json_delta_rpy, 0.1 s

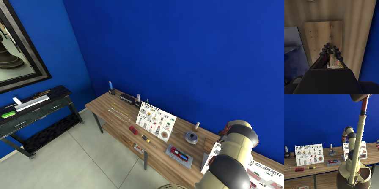R 424 -645 54, -1 1 -100, 71 -71 -1, 9. Base. Camera 63 168 1015, 80 -12 -59, -16 -99 0

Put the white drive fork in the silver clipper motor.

{"arm": {"position": {"x": 0.3, "y": -0.3, "z": 11.5}, "grip": 0.00}}
